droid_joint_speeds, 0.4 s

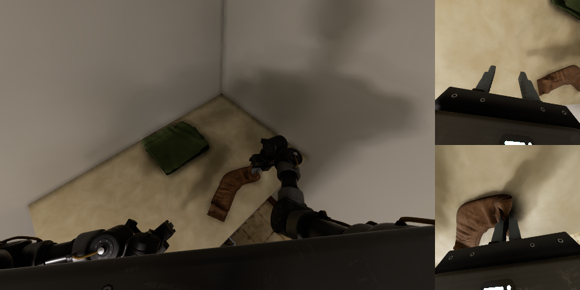R joints 19 -6 24 69 -46 -92 17, 502 -225 837, -3 23 -97, 14 -96 -23, 7. L joints 18 41 -83 130 -25 -89 145, 255 179 911, 38 0 -93, 53 -82 22, 51. Torso joints 944. Base. Head -5 55. Camera 122 -6 1629, 57 -5 -82, -9 -100 0

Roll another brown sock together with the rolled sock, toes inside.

[-0.11, 0.22, -0.92, 0.27, 0.29, -0.05, 0.50, 0.94, 0.00, 0.00, -0.01, 0.00, -0.01, 0.00, 0.01, 0.54, 0.000, 0.000, 0.000, 0.000, 0.00, 0.00]
